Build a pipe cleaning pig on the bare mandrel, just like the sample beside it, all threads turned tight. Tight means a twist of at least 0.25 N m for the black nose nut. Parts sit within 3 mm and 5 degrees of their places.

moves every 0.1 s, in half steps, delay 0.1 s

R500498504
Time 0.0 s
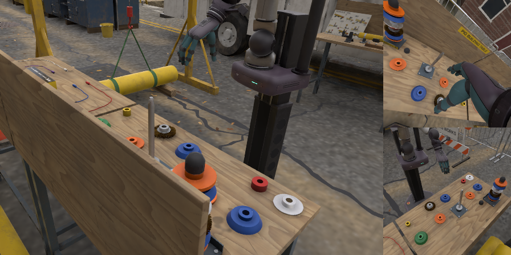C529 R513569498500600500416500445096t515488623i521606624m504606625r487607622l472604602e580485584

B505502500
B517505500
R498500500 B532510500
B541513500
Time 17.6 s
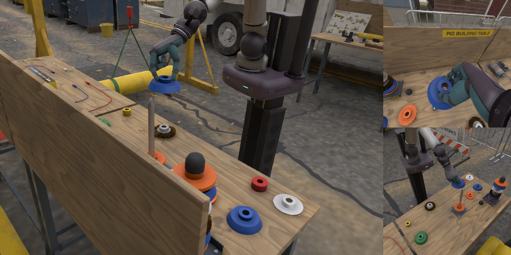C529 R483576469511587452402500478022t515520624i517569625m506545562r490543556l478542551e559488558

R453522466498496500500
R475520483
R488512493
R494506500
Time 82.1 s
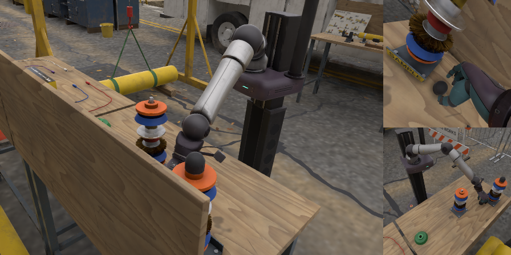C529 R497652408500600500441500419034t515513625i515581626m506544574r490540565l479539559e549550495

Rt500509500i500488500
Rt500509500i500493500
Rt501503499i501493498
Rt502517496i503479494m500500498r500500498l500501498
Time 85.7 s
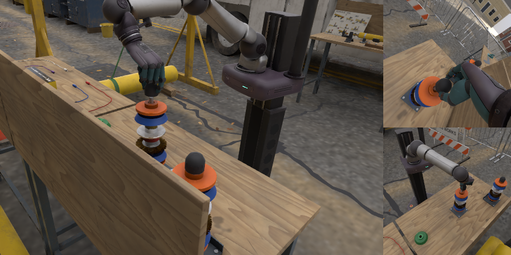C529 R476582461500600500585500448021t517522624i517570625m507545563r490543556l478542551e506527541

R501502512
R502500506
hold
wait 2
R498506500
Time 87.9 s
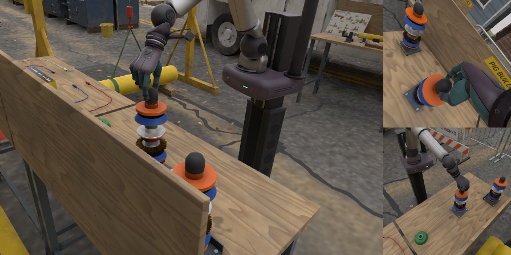C529 R475588462501600501454501411021t517521624i518569625m507545563r490543556l478542551e533499550

R500504504500610502500
R500504504500610502500
R500502504502616502500e618546377
R500502504502626502500
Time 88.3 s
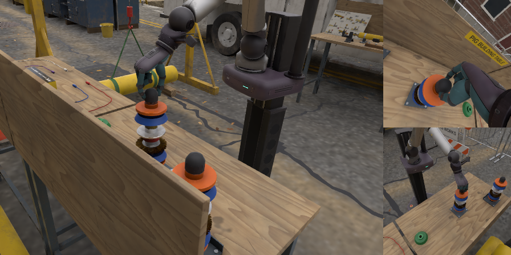C529 R475588463502600499409501459021t517521624i518569625m507545563r490543556l478542551e557499532

R500502504504634502500
R502502504504638502500
R502502504504642502500
R504502502504642500500i503469487
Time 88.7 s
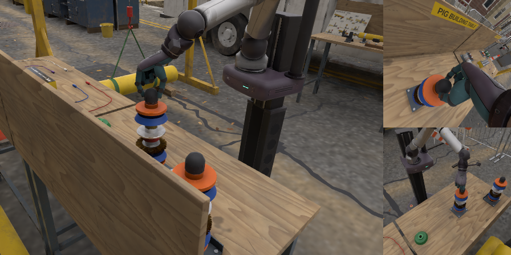C529 R475588463501600498405501530022t516519624i518568625m507545563r490543556l478542551e567512514

R504502502504642500500
R504502502504640498500
R506502502504612498500t505536488i505471489
hold
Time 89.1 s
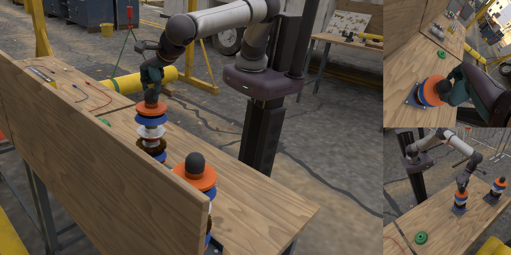C529 R475588463500600499450501586022t515520624i516568624m507545563r490543556l478542551e556529502

R504502504502532498500
Rt509537487i501469487
hold
hold
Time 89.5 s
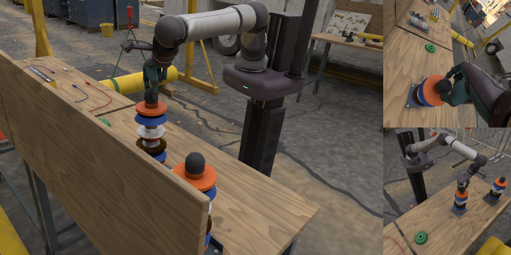C529 R476588463500600499462500593022t515520624i517568625m507545563r490543556l478542551e552533501

R502498504500500500500t507536488i505470489
hold
hold
hold
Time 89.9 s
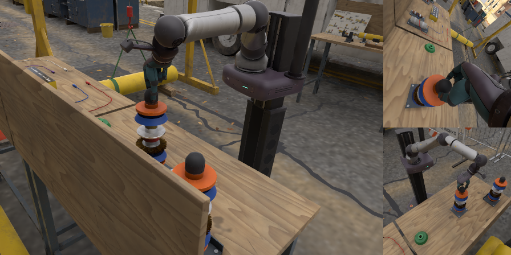C529 R476588463499600499463501593022t518519624i516568625m507545563r490543556l478542551e552533501

hold
R500500502t502519496i502484496
Rt500501500i500499500
R500502500502500498500t500498500i500502500
R502500500t501496500i501504500
Rt500492499i500511500m500499503r500499502l500499501
R506498500500492498500t499492500i500512500m500499507r500498506l501497503
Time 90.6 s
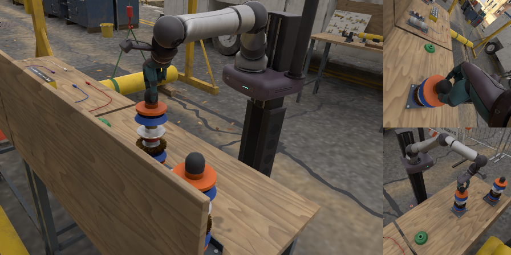C529 R475588463500600500463500593028t517515624i516572625m507545563r490543556l478542551e551533501

R504498500500456498500t498496500m500498507r500499504l500499504
R502498500500416500500t498500500m500500506r500497504l500499503
R502496502500382500500t499502500m500500505r500499505l501499506
R502496502500366500500
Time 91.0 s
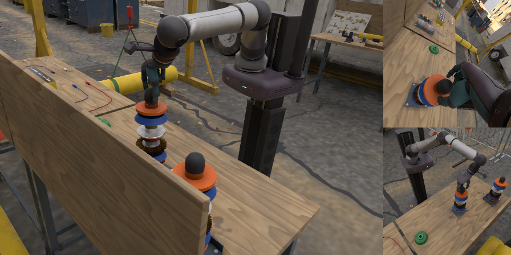C529 R475588462501600500448501585038t516510624i516582625m507543570r490541561l478540554e556529502

R502498502500360500500r500501503
R502500502500358502500r500500502
R502500500498358502500
R504500500498360502500
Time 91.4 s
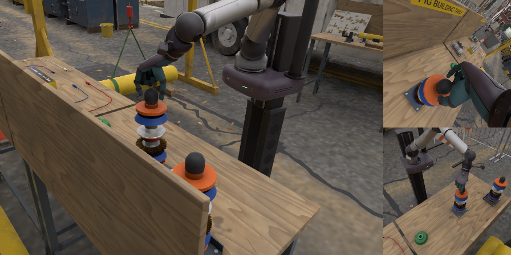C529 R475588462502600500404502530037t515511624i516582625m507543574r490540565l479539559e567512513

R504498500498366502500
R504496500498374502500
R502492500496382502500
R502490500496386502500
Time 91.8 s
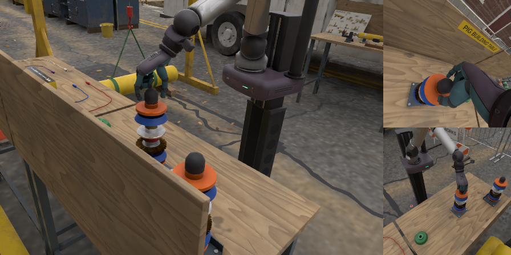C529 R476589462502600502409503459037t515511624i516582625m507543574r490540566l479539559e558499530

R500490500496388502500
R500490500496384502500
R500490500494376500500
R500490502494368500500
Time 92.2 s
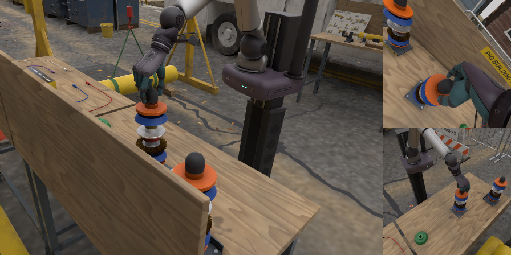C529 R476589462501600503456503410037t515511624i516582625m507543574r490540566l479539559e534499549

R500490502494362498500
R500490504494360498500
R500492506494358496500
R500494508496358496500
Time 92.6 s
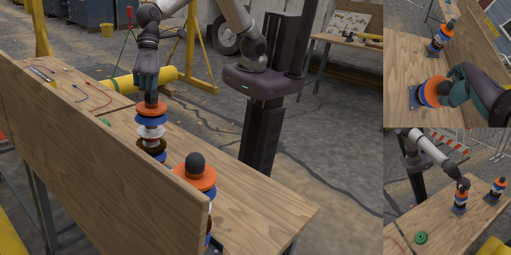C529 R477588461500600502527502404037t515511624i516582625m507543574r490540566l479539559e515511553

R500496508496360496500
R500498508498392498500
R500500510498434498500
R500500510500470498500
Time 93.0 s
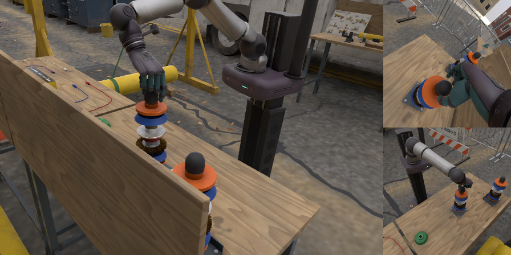C529 R477588461500600500582500443037t515511624i516582625m507543574r490540566l479539559e506527543

hold
hold
hold
R500498502t500504500i500496500
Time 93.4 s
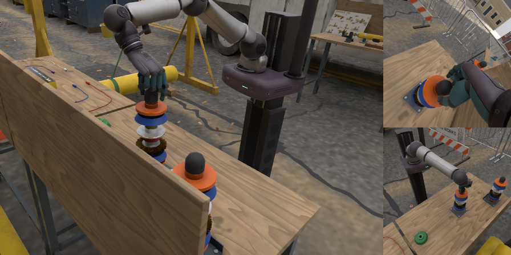C529 R477588462500600500586500450037t515511624i516582625m507543574r490540566l479539559e505529542

R498496502i500494500
Rt500510500i500490500m500500499r500501499l500501499
R496496502500508500500t499504500i499497500m500500501r500501500l500501500
R498498502500542500500t499503500i499496500
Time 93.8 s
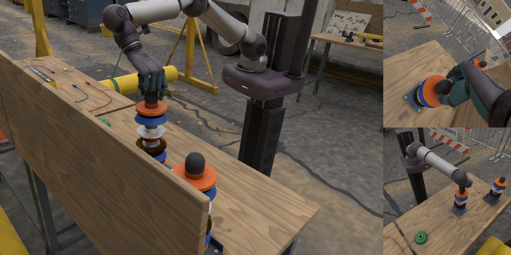C529 R476588462501600500586500449027t515517624i516574625m507543573r490540566l479539559e505529541

R498498500500580500500t500502500i500497500m500500501l500500501
R500498502500612500500t501516497i502483497m500500498r500500498l500500499e549394574
R500498504500628500500t503530492i504472491m500500497r500500497l500500497
R500498504500636502500t505535489i505469488m500500497
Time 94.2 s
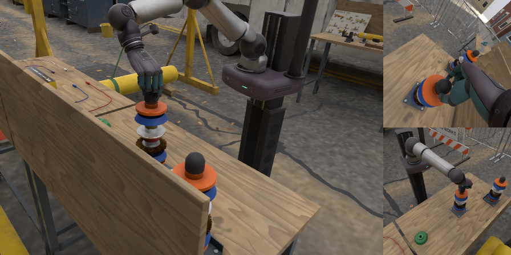C529 R476588461501600501566500425023t514519624i515570625m507543574r490541566l479539559e508521548

R500498504500638502500i504471489m500500497r500500497l501500497
R502498506500638502500t508534489i499469488m500500497r499500497
R504498506500638502500t513535488i493469486m500500497l501501498
R498498504498630502500t512533490i502471489m500500497r500500497l500500498
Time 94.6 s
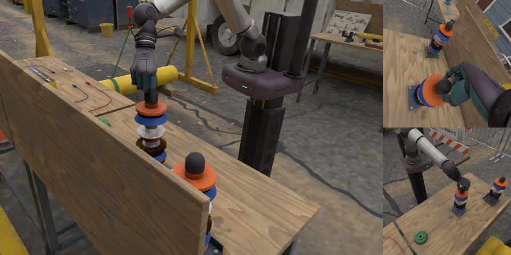C529 R476588462501600502490502400021t511521624i517569625m507543569r490541561l479540555e528501552

R500498502498622502500t510526493i501477492m500500497l500500498
R502496502498598502500t510521495i497481494m500500497r500501497l500500498
R502496500498564502500t509518496i497484495m500500497l500501498
Rt507515497i500487497r500501498
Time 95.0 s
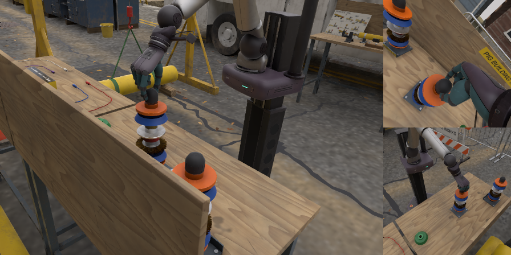C529 R475588462502600501434502425021t516520624i515570625m507543565r490541558l479540553e545496542

Rt504513498i501490498m500501498r500501498l500501499
Rt502513498i501491499l500501499
R504496498t502516497i502489498m500501499r499501499
Rt502517496i502488497
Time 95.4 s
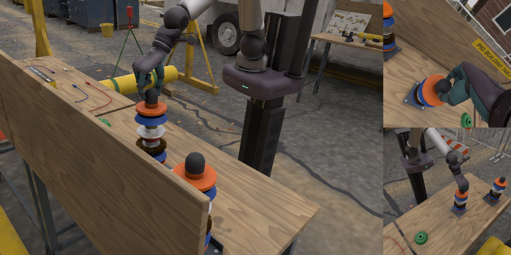C529 R475588462501600500428501431023t517519625i514569625m507544563r490542556l478541551e547496541

Rt502516497i502489497
R514496511t501508499i501494499
R533492531500498502500t500499500i500500501
R538492548t500497500i500501500
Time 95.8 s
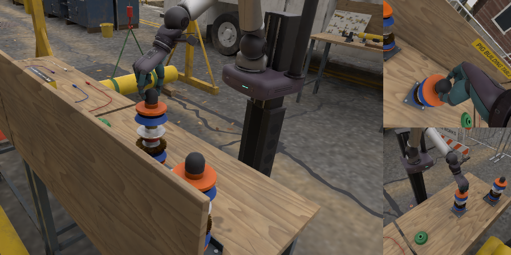C529 R475588462501600500427501431023t517520624i514570625m507545563r490542556l478542551e548496541

R527494557502498502500t500493500i500500499
R516498557t500489500i501500499m500499503r500500502l500499501
R514498549t499492500i502493499m500500506r501497503l501497503
R527496531t499496500i504490500m500500506r501498506l500499504
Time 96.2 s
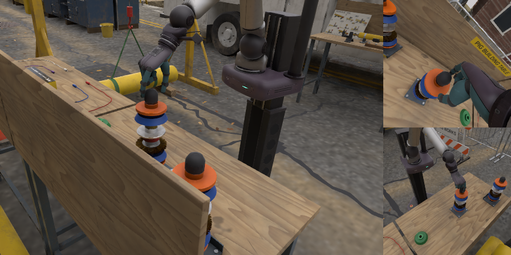C529 R478587470500600500428500431040t517512624i512591625m507544565r490542557l478541552e551492547

R537498514t499499500i504489500m500500506r500499504l500499503
R546498492500498500500t499500500i504488500m500499505r500500503l500501504
R551498474i505489500m500499504r500500502
R550500456r500500502
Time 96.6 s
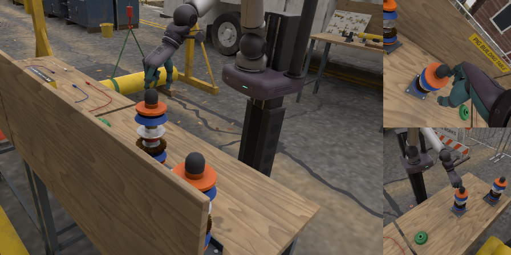C529 R481587474500600500427500432038t516510624i513582624m507544572r490540562l478540556e554491549

R543502444i504502501r500500502l500500501
R524504445i503509502r500500502
R502504458i502509502r500500502l500500501
R487500477i499506501r500500502l501499502
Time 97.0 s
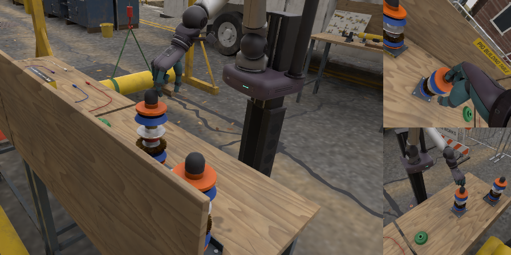C529 R488587467499600500428500431035t515510624i518577625m507543574r490540564l478540558e557492546

R474496495i497504500
R466498510
R461496524
R458498540
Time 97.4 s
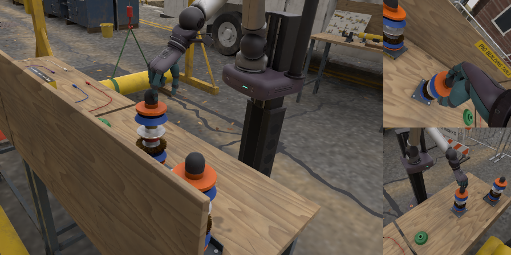C529 R485587463500600500428500430037t515510624i517582626m507543574r490540566l479539560e554493543

R462498552
R471498559i496496499
R492498556i496487500
R516496539i497482500
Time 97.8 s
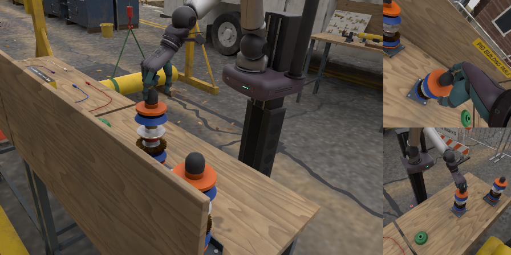C529 R478588469500600500428500430045t515510624i516597624m507543574r490540566l479539560e551492548

R535498516i499481500
R546500494i501484500
R551500474i502488500
R548500460
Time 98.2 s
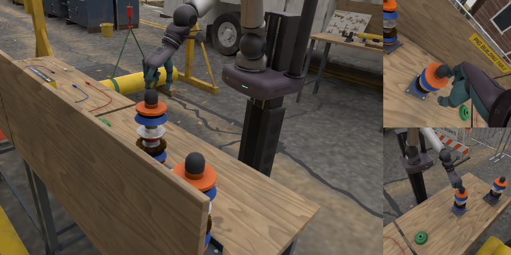C529 R482587474499600500427500432034t515510624i514576624m507543574r490540566l479539560e555491549

R540502450i501503501
R522504451i500509501
R504502462i500510501
R487500479i500509501
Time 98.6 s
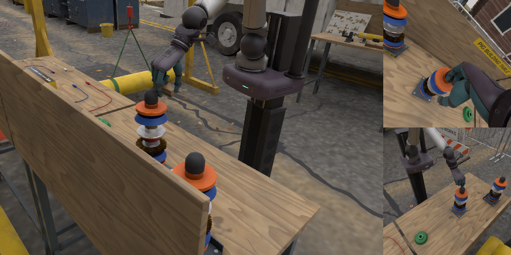C529 R488588467499600500428500431034t515510624i515574625m507543574r490540566l479539560e556492546

R474498495
R456498498i500504500
R432500491
R428500491i498504499
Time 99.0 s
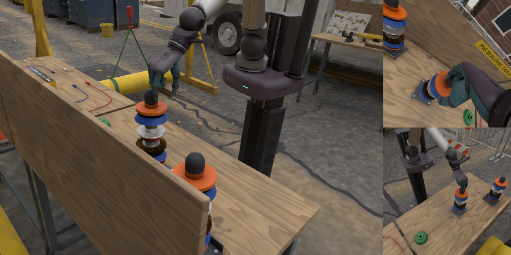C529 R485588463500600501428500430037t515510624i516580626m507543574r490540566l479539560e554493543

R444500496i498503499
Ri499501500
R494498500i500499500
hold
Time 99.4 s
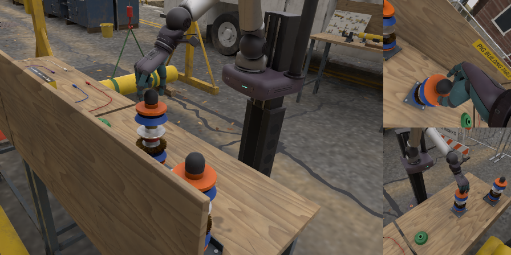C529 R476588462500600501428500431039t515510624i515585625m507543574r490540566l479539560e548496541

hold
hold
hold
R517496527
R530496549498500500500
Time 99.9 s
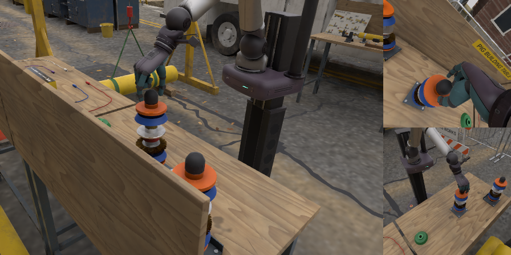C529 R476588462500600500428500431038t515510624i515583625m507543574r490540566l479539560e548496541

R525494563
R513496561
R508498552i501492501
R516500541i501486501
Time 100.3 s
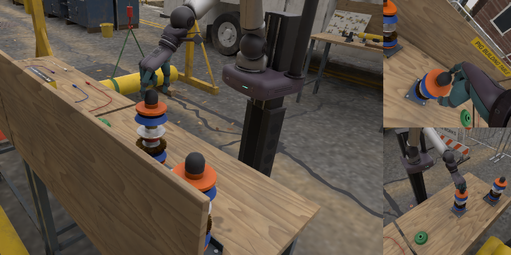C529 R478588469499600499428499431044t515510624i514594624m507543574r490540566l479539560e551492547

R529500523i502485501
R540500504i502485501
R547500484i503488501
R549502468i504492500
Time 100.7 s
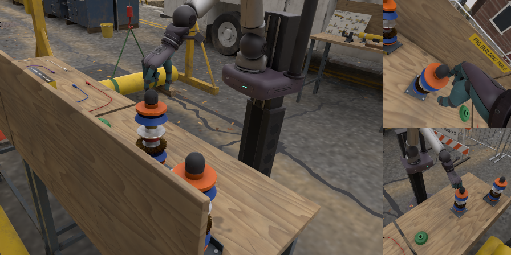C529 R480588474499600499427499431038t515510624i513583625m507543574r490540566l479539560e553491550

R544502454i503499500
R532504449i503506501
R512502454i502510501
R495502468i501508500
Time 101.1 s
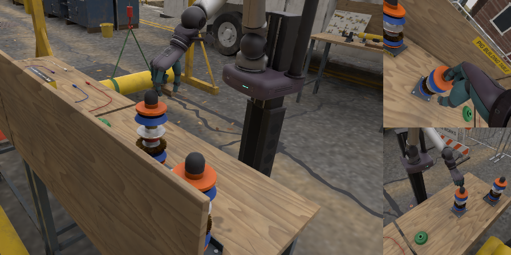C529 R487588468499600499428499431033t515510624i517574625m507543574r490540566l479539560e556491547

R479498487i499506500
R468498503i498504500
R461498518
R457498532
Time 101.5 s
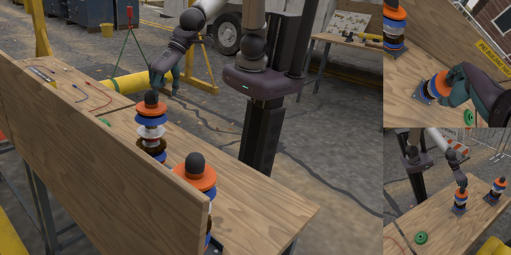C529 R485588464500600500428500430037t515510624i518580626m507543574r490540566l479539560e553493544

R456498548i498505500
R461500560i495502499
R479500561
R506498548i495484501
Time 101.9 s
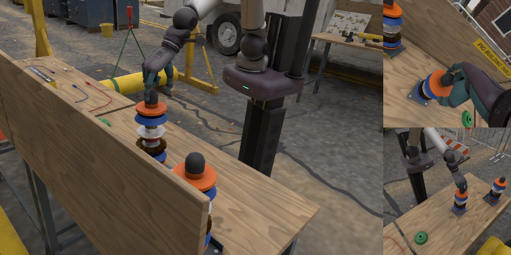C529 R480588467500600499429499430046t515510624i519598624m507543574r490540566l479539560e550493546

R529498523i498483501
R540500504i499486500
R545500486i501490500
R547500470
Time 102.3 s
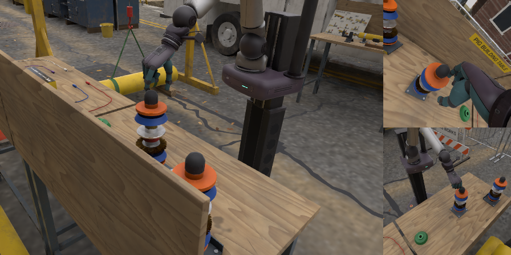C529 R480588474499600500427499431038t515510624i513582625m507543574r490540566l479539560e552491550

R544502456i501499500
R534502447i500505500
R514504453i500510501
R496502466i500511501
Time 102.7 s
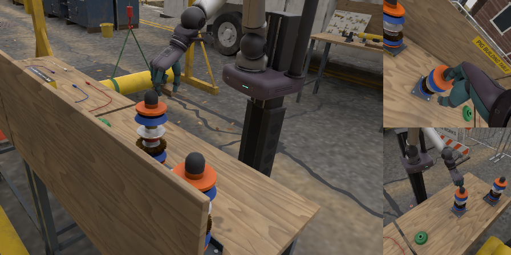C529 R488588468499600499428499431033t515510624i514574625m507543574r490540566l479539560e556492546

R479498485i500510500
R464498498i500509500
R444500498i500507500
R428502491500496500500i499508500
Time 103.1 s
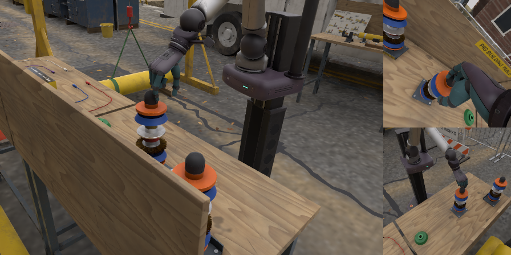C529 R486589464500600500428500430037t515510624i516580625m507543574r490540566l479539560e554493544

R436502493500472500500
R462502496500442500500i498501499
R486498499500414500500i499497500
R498496502500390500500i500496500e373540574
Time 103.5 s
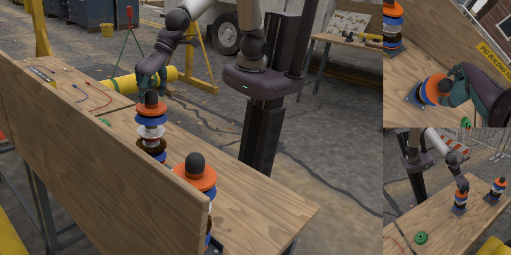C529 R476590462500600501441501419040t515510624i515587625m507543574r490540566l479539560e539497547

R500492502498372500500
R500492502496360500500
R498492502494354498500i500499500
R498492504494352498500
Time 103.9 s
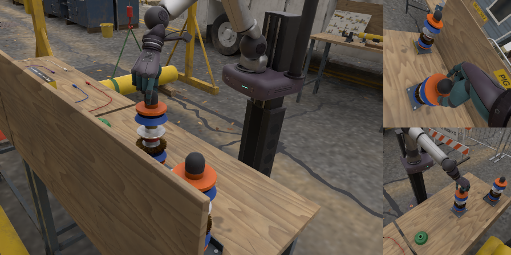C529 R476590462499600502494502400039t515510624i515584625m507543574r490540566l479539560e523504554

R500496504496362498500
R500498506498400498500
hold
hold
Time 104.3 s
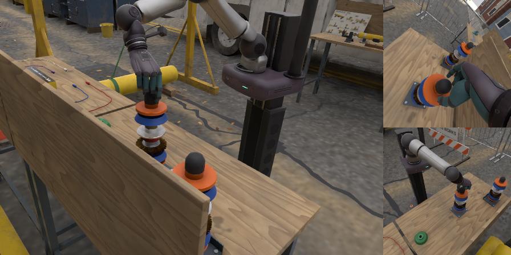C529 R476589462499600500563500422038t515510624i515583625m507543574r490540566l479539560e507520551

hold
hold
hold
R502502500t500506500i500492500
